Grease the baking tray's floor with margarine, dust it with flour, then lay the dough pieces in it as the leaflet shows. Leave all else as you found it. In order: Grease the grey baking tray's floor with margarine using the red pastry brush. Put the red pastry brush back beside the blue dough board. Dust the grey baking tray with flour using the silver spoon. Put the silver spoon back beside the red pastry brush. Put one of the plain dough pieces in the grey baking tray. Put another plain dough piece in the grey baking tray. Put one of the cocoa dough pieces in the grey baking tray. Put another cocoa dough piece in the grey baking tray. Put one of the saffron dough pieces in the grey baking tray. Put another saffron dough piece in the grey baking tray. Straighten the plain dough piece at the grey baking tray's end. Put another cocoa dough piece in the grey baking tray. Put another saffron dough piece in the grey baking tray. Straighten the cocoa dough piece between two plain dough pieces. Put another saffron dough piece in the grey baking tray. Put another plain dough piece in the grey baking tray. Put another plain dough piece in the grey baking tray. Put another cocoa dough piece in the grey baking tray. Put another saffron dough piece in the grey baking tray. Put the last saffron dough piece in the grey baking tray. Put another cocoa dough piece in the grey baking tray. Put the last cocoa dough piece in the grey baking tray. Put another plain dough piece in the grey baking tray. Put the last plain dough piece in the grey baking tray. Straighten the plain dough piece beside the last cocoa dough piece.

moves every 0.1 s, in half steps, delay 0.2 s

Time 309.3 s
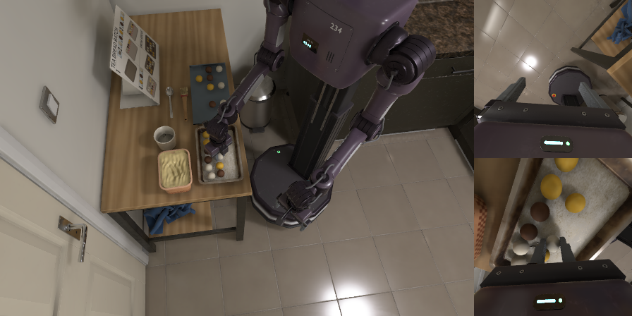C561 R483799418500600500574500568027e535720489 L552778343501600500431500573110e614720408

hold
R501500501
hold
hold
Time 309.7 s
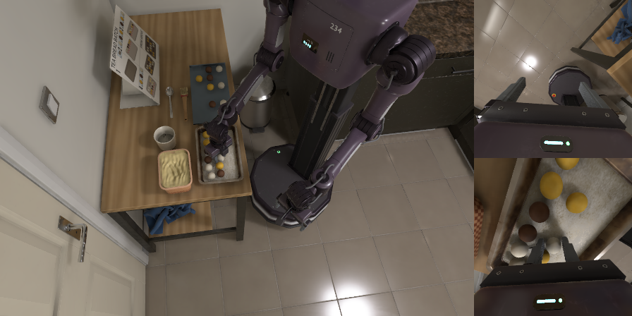C561 R483801418500600500573500568036e534720488 L552778343501600500431500573110e614720408

hold
hold
hold
R500462503
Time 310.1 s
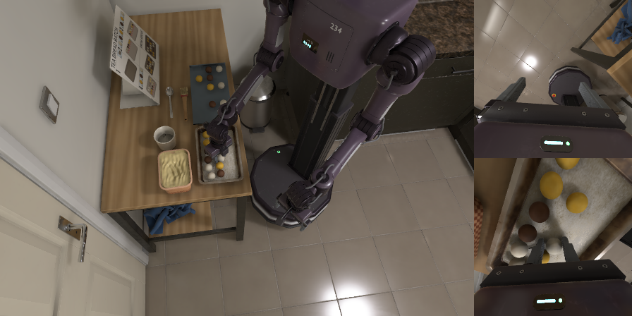C561 R483801418500600500573500568036e534720488 L552778343501600500431500573110e614720408

R500428506500498500500
R506438524500486503500
R513464547501472507508
R514490563502466509500
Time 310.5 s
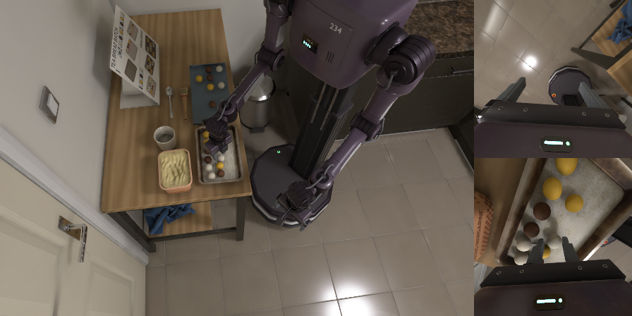C561 R483793418500600500573500568036e536720490 L552778343501600500431500573110e614720408

R513506566502464509500
R512510570502462509500
R512508573504462507500
R511506576503462506500
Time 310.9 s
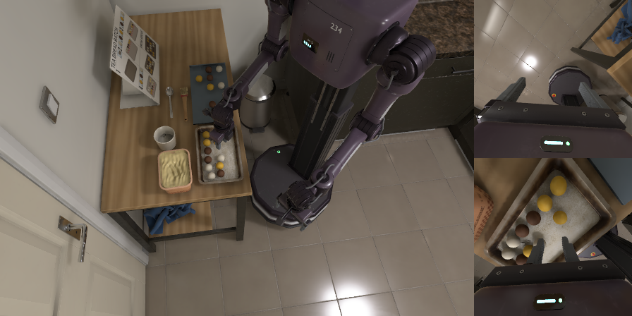C561 R486789430493600500555503584036e540718503 L552778343501600500431500573110e614720408

R513502577503462506500e509472573
R512498583503462506500e507466574
R512498586501462504500e512460570
R511496584503464503500e514458563
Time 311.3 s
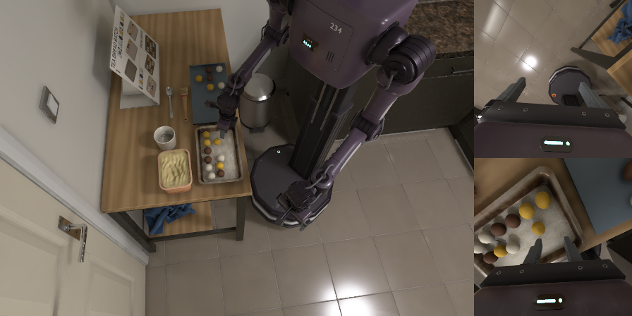C561 R488790447488599500527504596044e542713520 L552778343501600500431500573110e614720408

R508492581504464502500e510458559
R506488578503462500500e507460550
R502486577503462497500e506462543
R496484571503462495500
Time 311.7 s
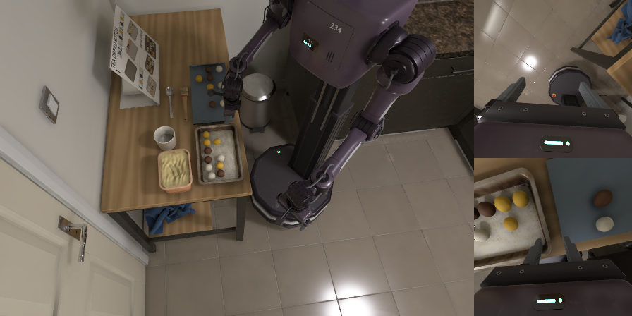C561 R490789465486599498498502600044e545703535 L552778344501600500431500573110e614720408

R494482565505462493500
R490480558506464492500
R486480553506466489500
R483500547506468486500
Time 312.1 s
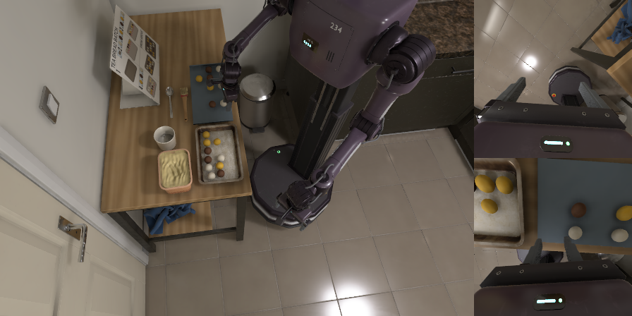C561 R489786481490599496469500595044e545696543 L552778344501600500431500573110e614720408

R484518542506470489500
R490516525505482493500
hold
hold
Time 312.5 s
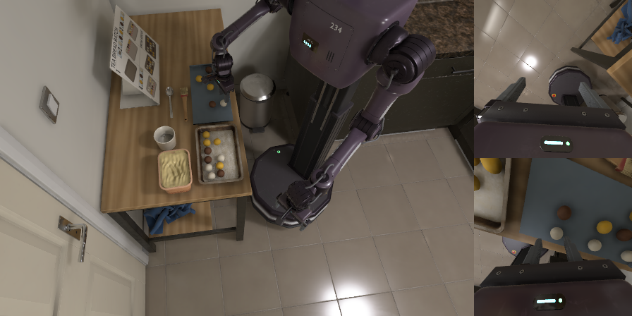C561 R485786492499600499446500584044e537695545 L552778343501600500431500573110e614720408

hold
hold
hold
hold
